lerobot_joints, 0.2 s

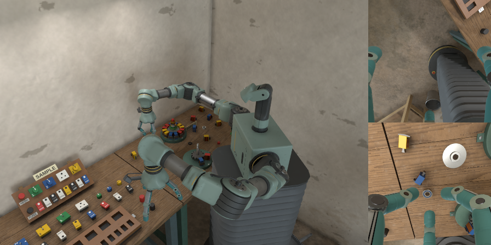R joints 96 59 -87 88 -129 121 -15, 514 -406 205, 0 0 -100, -100 -5 0, 38, tips 0 -27 147, 23 14 147, -23 13 146. L joints 128 42 -105 88 -107 126 -59, 490 263 380, 0 -1 -100, 50 -86 0, 142, tips 0 82 147, 71 -41 147, -71 -41 147. Torso joints 374. Base. Camera 467 959 1159, -10 -83 -55, -99 13 -2
{"right_j1.pos": 96.1, "right_j2.pos": 58.8, "right_j3.pos": -87.3, "right_j4.pos": 87.5, "right_j5.pos": -128.7, "right_j6.pos": 121.0, "right_j7.pos": -15.4, "right_grip.pos": 26, "right_thumb_x.pos": 0.0, "right_thumb_y.pos": -26.6, "right_thumb_z.pos": 146.7, "right_index_x.pos": 23.4, "right_index_y.pos": 13.8, "right_index_z.pos": 146.6, "right_middle_x.pos": -23.0, "right_middle_y.pos": 13.3, "right_middle_z.pos": 146.4, "left_j1.pos": 127.8, "left_j2.pos": 41.7, "left_j3.pos": -105.4, "left_j4.pos": 88.4, "left_j5.pos": -106.9, "left_j6.pos": 126.0, "left_j7.pos": -58.6, "left_grip.pos": 100, "left_thumb_x.pos": 0.0, "left_thumb_y.pos": 82.0, "left_thumb_z.pos": 146.6, "left_index_x.pos": 71.1, "left_index_y.pos": -41.0, "left_index_z.pos": 146.5, "left_middle_x.pos": -71.1, "left_middle_y.pos": -41.0, "left_middle_z.pos": 146.5, "t1.pos": 374.5, "forward.pos": 0.0, "left.pos": 0.0, "turn_left.pos": 0.0}

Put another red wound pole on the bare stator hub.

{"right_j1.pos": 94.9, "right_j2.pos": 69.9, "right_j3.pos": -85.2, "right_j4.pos": 92.4, "right_j5.pos": -130.6, "right_j6.pos": 123.0, "right_j7.pos": 0.4, "right_grip.pos": 26, "right_thumb_x.pos": 0.0, "right_thumb_y.pos": -26.3, "right_thumb_z.pos": 146.7, "right_index_x.pos": 23.3, "right_index_y.pos": 14.0, "right_index_z.pos": 146.5, "right_middle_x.pos": -22.9, "right_middle_y.pos": 13.9, "right_middle_z.pos": 146.7, "left_j1.pos": 127.8, "left_j2.pos": 41.6, "left_j3.pos": -105.5, "left_j4.pos": 88.3, "left_j5.pos": -106.9, "left_j6.pos": 125.9, "left_j7.pos": -58.6, "left_grip.pos": 100, "left_thumb_x.pos": 0.0, "left_thumb_y.pos": 82.0, "left_thumb_z.pos": 146.6, "left_index_x.pos": 71.1, "left_index_y.pos": -41.0, "left_index_z.pos": 146.5, "left_middle_x.pos": -71.1, "left_middle_y.pos": -41.0, "left_middle_z.pos": 146.5, "t1.pos": 374.4, "forward.pos": 0.0, "left.pos": 0.0, "turn_left.pos": 0.0}
